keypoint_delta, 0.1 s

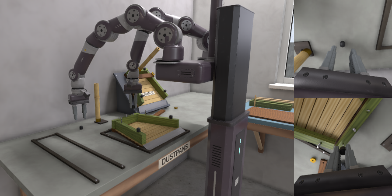R -78 275 1124, 1 100 0, -100 1 -7, 16. L -357 317 1053, 0 100 0, -82 0 -57, 36. Base. Camera 388, 0 20 98, 100 0 0

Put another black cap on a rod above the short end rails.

R499515500484500499516500502 L501522501 B500500500
